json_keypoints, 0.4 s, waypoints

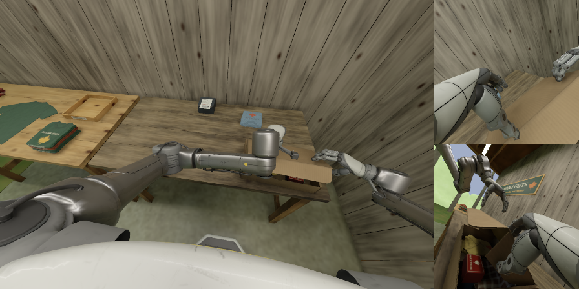R 534 -407 147, 22 65 -72, 42 61 68, 61, tips 13 14 134, 25 96 135, 6 87 136, -11 86 131. L 551 -189 240, 19 -25 -95, -92 30 -26, 95, tips 10 5 134, 25 -107 135, 7 -107 135, -12 -107 132. Base. Head 9 52. Camera 130 8 734, 61 9 -79, 15 -99 0
{"right": {"points": [507.7, -485.3, 233.5, 517.1, -431.6, 119.2, 550.9, -382.1, 174.1], "thumb": [12.6, 14.0, 134.1], "index": [24.8, 95.5, 135.4], "middle": [6.4, 87.5, 135.8], "ring": [-11.4, 85.8, 131.4]}, "left": {"points": [527.6, -159.7, 354.0, 497.9, -171.8, 224.8, 603.7, -206.4, 255.2], "thumb": [9.5, 4.8, 133.9], "index": [25.3, -106.8, 135.3], "middle": [6.6, -106.8, 135.3], "ring": [-11.6, -107.3, 131.8]}, "base": [0.0, 0.0, 0.000], "head": [0.150, 0.900]}

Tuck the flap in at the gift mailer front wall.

{"right": {"points": [507.8, -485.0, 233.0, 517.3, -431.1, 118.9, 550.8, -382.1, 173.2], "thumb": [11.6, 14.2, 134.1], "index": [24.7, 94.1, 135.5], "middle": [6.4, 86.5, 134.8], "ring": [-11.5, 86.4, 131.4]}, "left": {"points": [504.8, -216.7, 332.4, 465.2, -224.0, 204.4, 581.7, -242.7, 225.6], "thumb": [9.4, 7.4, 133.9], "index": [24.4, -109.4, 135.3], "middle": [6.6, -109.3, 135.3], "ring": [-11.6, -109.1, 131.8]}, "base": [0.1, 0.1, 0.000]}
